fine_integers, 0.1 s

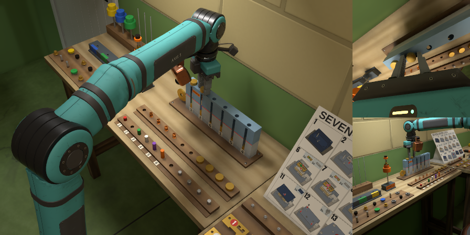R 709 10 137, 0 0 -100, -50 -86 0, 31. Camera -64 -468 885, 57 44 -70, 60 -80 -1
70932,1009,13682,-30302,8180,16,3064

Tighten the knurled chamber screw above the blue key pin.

70967,1090,13676,-29615,10404,27,1564
